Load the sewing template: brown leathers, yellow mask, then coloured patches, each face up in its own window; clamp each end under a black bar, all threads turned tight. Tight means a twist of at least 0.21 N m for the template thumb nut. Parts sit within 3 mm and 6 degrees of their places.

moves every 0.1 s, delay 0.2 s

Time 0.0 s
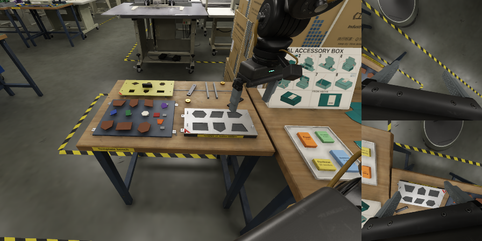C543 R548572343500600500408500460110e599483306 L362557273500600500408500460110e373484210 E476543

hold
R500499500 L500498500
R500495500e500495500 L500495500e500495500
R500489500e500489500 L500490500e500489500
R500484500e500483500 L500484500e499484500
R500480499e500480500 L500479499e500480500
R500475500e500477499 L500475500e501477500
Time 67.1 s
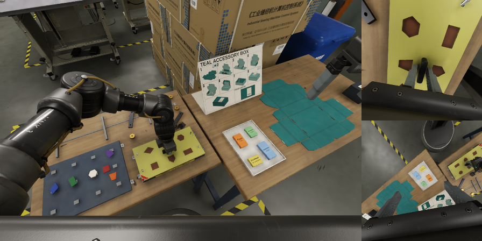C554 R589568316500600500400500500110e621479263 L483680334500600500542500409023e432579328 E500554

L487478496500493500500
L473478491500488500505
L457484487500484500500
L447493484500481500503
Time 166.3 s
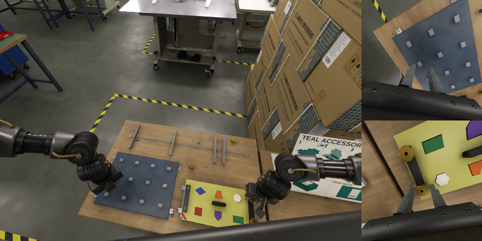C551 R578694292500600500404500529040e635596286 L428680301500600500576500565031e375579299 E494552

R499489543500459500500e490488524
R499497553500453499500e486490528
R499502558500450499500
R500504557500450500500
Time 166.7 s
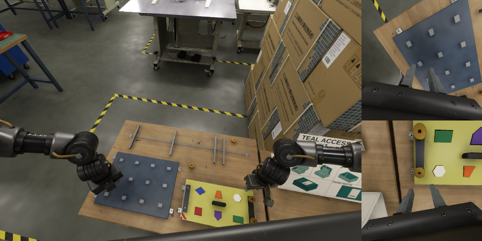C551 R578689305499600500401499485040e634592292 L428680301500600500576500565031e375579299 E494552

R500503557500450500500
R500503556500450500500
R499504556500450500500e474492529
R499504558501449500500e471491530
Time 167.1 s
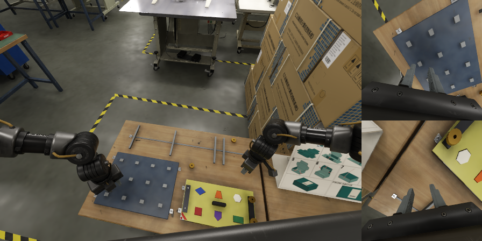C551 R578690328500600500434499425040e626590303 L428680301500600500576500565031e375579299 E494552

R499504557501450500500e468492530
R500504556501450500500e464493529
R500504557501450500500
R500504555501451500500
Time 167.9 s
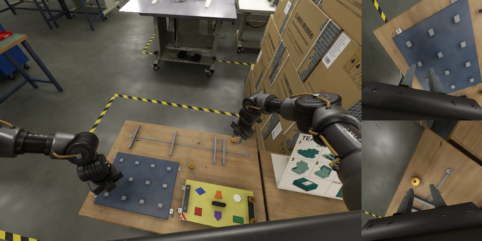C551 R577694371500600499559500419040e596586325 L428680301500600500576500565031e375579299 E494552

R501511500500497500500
hold
hold
hold
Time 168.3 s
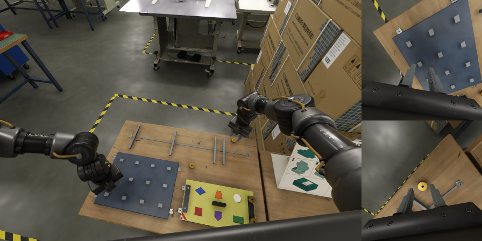C551 R577699376500600499571500430040e584590327 L428680301500600500576500565031e375579299 E494552

hold
R501508498
R501515498
R500519498
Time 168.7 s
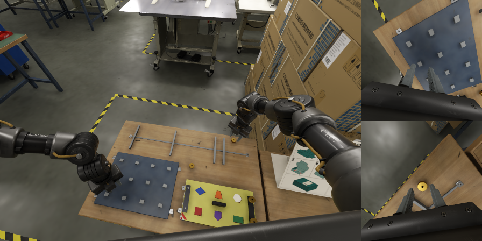C551 R577699376500600500571500429040e584590327 L428680301500600500576500565031e375579299 E494552

R499516500
R500510500
R500504500
hold
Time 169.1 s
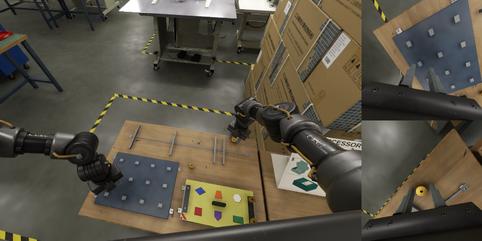C551 R577706375500600499571500429040e577597325 L428680301500600500576500565031e375579299 E494552

R500500500500500500478
hold
hold
hold
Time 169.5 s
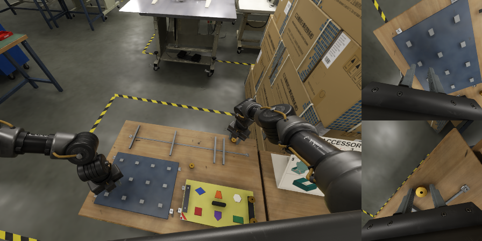C551 R577706375500600500571500429040e575598325 L428680301500600500576500565031e375579299 E494552

hold
hold
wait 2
R500492499500499500500
R499484498500495500500
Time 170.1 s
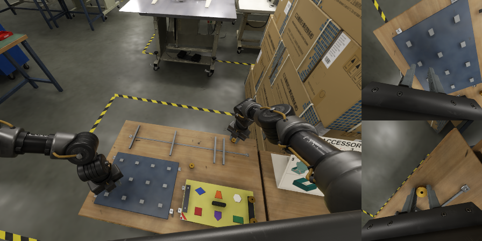C551 R577706375500600500571500429025e575598325 L428680301500600500576500565031e375579299 E494552

R492482490501483500500
R483487478500469500500
R475491468500458500500e526475504
R468493462499452500500
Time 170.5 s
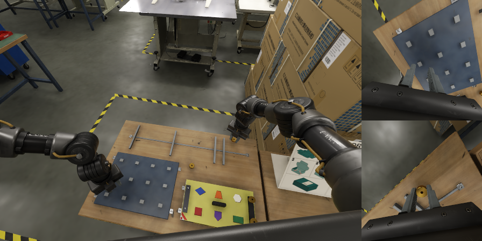C551 R575701372500600500581500441025e584592326 L428680301500600500576500565031e375579299 E494552

R465495458499450500500e510486502
R464495457499449501500e505492502
R465495457499449501500e502497501
R466495458499449500500e496497502
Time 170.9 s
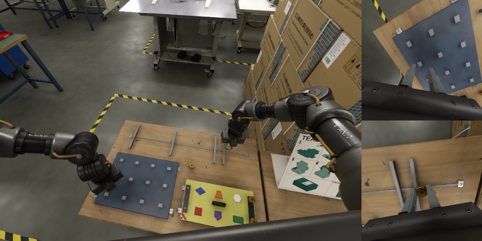C551 R563698357501600500600499504025e592583328 L428680301500600500576500565031e375579299 E494552

R466495458500449500500e490498504
R465495457500448500500e487501504
R464495458499449500500e483501505
R465495458499449500500e481507503
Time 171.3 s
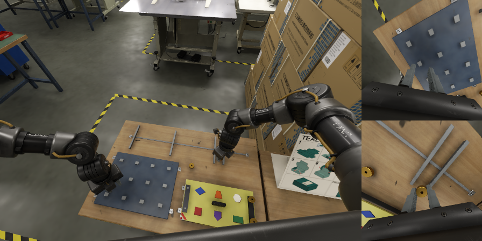C551 R549696341500600501573499569025e591582329 L427680301500600500576500565031e374579299 E494552

R466495459499449500500e476506504
R466495458499449500500e471506504
R466495458500449500500e469510502
R465495458500449500500
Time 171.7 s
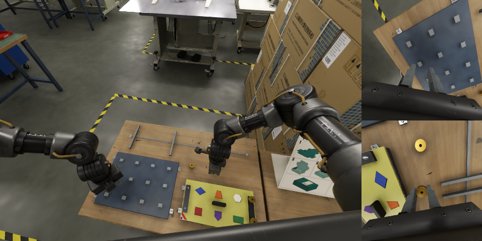C551 R535694324500600500510500600025e583584330 L428680301500600500576500565031e375579299 E494552

R465495459500449500500
R465494458499449500500e457509499
R466494458499449500500e457512495
R466495458499450500500
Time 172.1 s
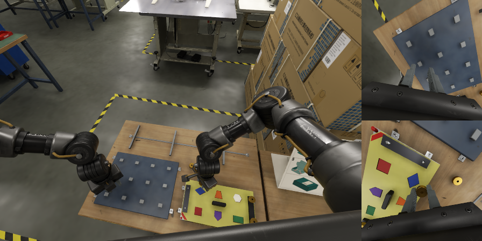C551 R521692307500600500442500581025e568587331 L428680301500600500576500565031e375579299 E494552

R469496463500453500500
R474499468500459500500
R483504479500471500500
R493509491500483500500
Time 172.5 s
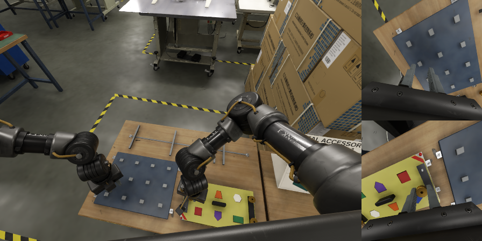C551 R508690291500600500404500527025e549590329 L428680301500600500576500565031e375579299 E494552

R499509498500493500500
hold
hold
hold
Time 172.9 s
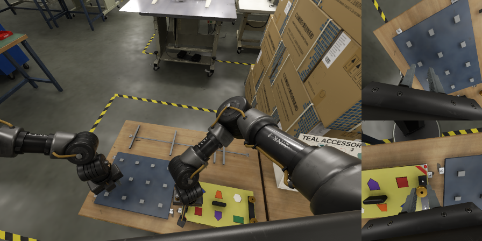C551 R505693287501600500400501505025e541592326 L428680301500600500576500565031e375579299 E494552

R500499500
R499500498
R497500494
R496501490
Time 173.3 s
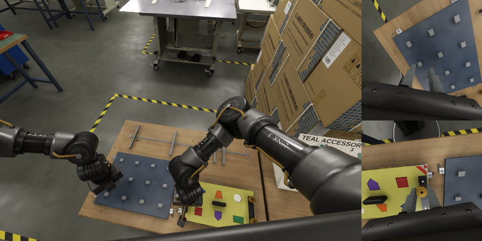C551 R505693287501600500400501505025e542592326 L428680301500600500576500565031e375579299 E494552

R496502490
R497504492
R498506497
R500506500
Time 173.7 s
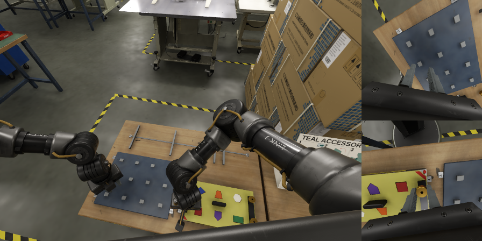C551 R504694284500600500400500505025e539594325 L428680301500600500576500565031e375579299 E494552

hold
R501503501500500501500
hold
hold
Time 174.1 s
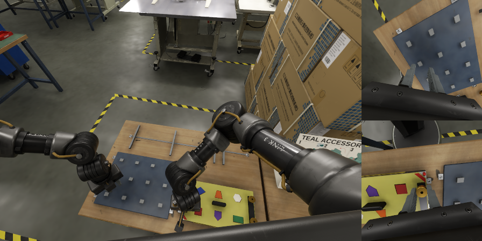C551 R503695283500600500400500505025e538595324 L428680301500600500576500565031e375579299 E494552

hold
hold
hold
hold
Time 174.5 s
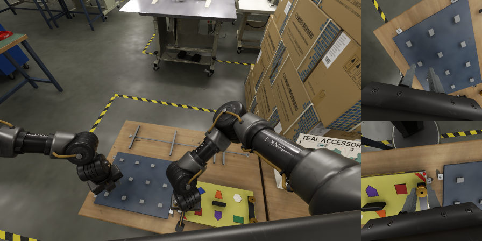C551 R504695283500600500400500505025e539595324 L428680301500600500576500565031e375579299 E494552

R500500499
hold
R500501499
R500502499
R500503500
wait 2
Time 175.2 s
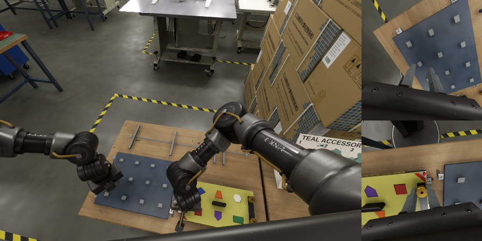C551 R503696283500600500400500505025e539595324 L428680301500600500576500565031e375579299 E494552

R500502500
R500501500499500499500
hold
R501502500
R500502499
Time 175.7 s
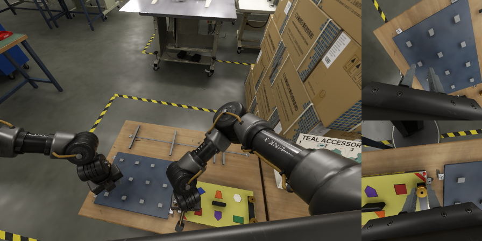C551 R503696283500600500400500505025e539595324 L428680301500600500576500565031e375579299 E494552

hold
R500501500
R500501501
hold
R501502500
R502502500
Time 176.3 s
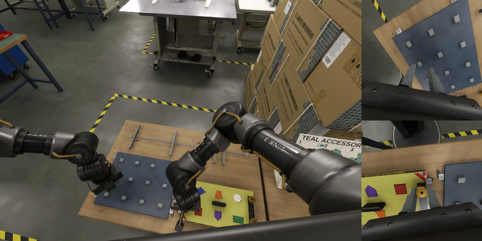C551 R503696283501600499400501505025e539595324 L428680301500600500576500565031e375579299 E494552

hold
R502501499
hold
R502502498
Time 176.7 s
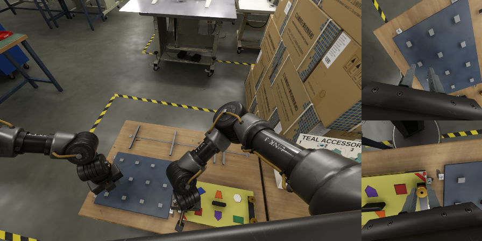C551 R504696283500600499400500505025e539595324 L428680301500600500576500565031e375579299 E494552

R501502498
hold
R500502497
R500502498
R499501498
R499501499
hold
R499502500
hold
R499501501
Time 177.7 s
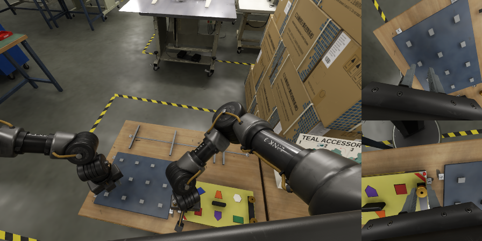C551 R503696283501600500400501505025e538595324 L428680301500600500576500565031e375579299 E494552

R500501502
hold
R501502502
hold
R502502502
R503501502
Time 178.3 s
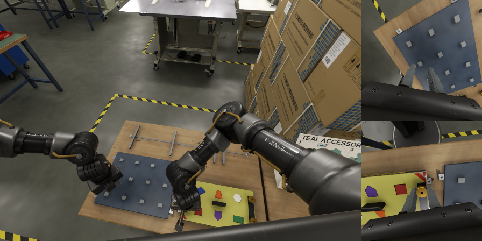C551 R504696284501600499400501505025e539595324 L428680301500600500576500565031e375579300 E494552

R503502501
hold
R504502500
R504502499
hold
R503502498
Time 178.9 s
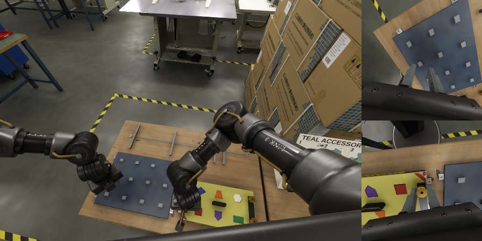C551 R504696283500600499400500505025e540595324 L428680301500600500576500565031e375579299 E494552

hold
R503502497
R502502497
R501502497
hold
R500502498
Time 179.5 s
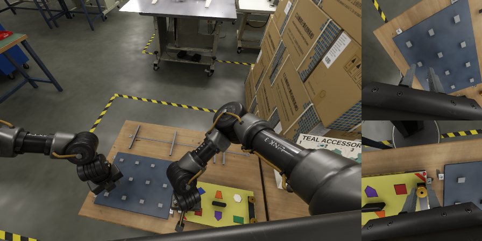C551 R504696283500600500400500505025e539595324 L428680301500600500576500565031e375579299 E494552

hold
R499501498
R499501499
R500501500
R500502500
hold
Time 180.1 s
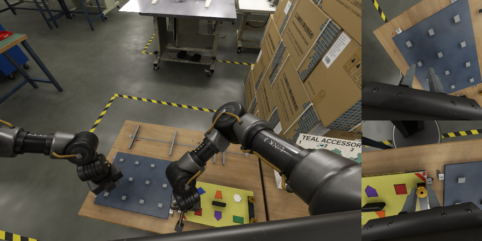C551 R503696283501600500400501505025e539595324 L428680301500600500576500565031e375579299 E494552

R500501501
R501501501
R501502500
hold
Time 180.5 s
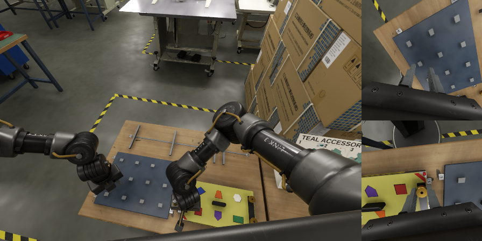C551 R503696284501600499400501505025e539595324 L428680301500600500576500565031e375579299 E494552

hold
R501501500
hold
R501502500500502500500
R501502500500501500500
R501502500500498500500
R501501500500496500500
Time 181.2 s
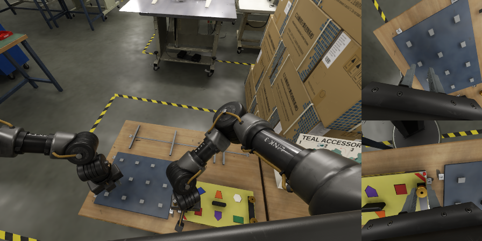C551 R504696283500600499400501506025e539595324 L428680301500600500576500565031e375579299 E494552

hold
R501502500500501500500
R501502500500504500500
hold
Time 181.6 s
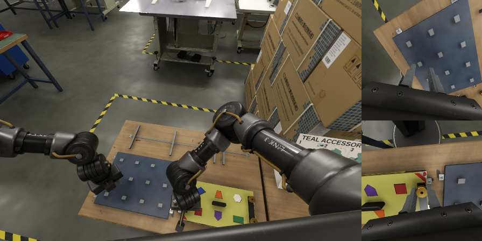C551 R504696283500600499400500503025e539595324 L428680301500600500576500565031e375579299 E494552

R501502501500500500500
R501501500500497500500
R501502500500497500500
R502502501500500500500
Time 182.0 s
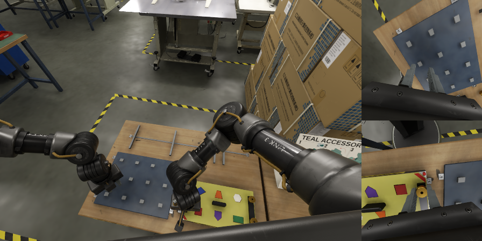C551 R504696283500600499400500506025e539595324 L428680301500600500576500565031e375579299 E494552

R502502501500503500500
R502501500
R502502500500500499500
R502502500500497499500
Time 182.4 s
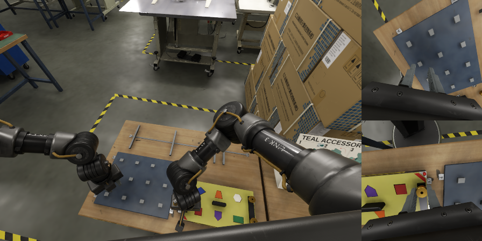C551 R504696284500600499400500505025e540595324 L428680301500600500576500565031e375579299 E494552

R503502499500497500500
R502502499500499500500
R502502499500503499500
hold
